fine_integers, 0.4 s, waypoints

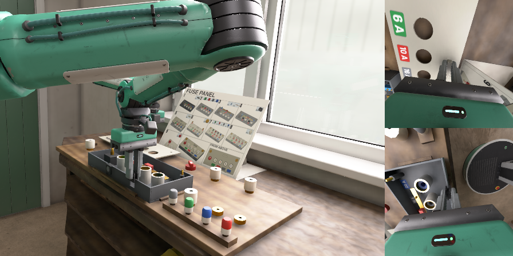R 455 -159 853, 0 0 -100, -100 1 0, 12. L 745 164 829, -1 0 -100, 100 0 -1, 12. Base. Camera 40 -778 1145, 69 69 -21, 71 -70 8
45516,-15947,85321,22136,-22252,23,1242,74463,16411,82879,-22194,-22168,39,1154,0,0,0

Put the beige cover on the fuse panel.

45497,-15932,83687,22135,-22252,18,41,74450,16401,82852,-22191,-22162,49,0,-1,0,-3
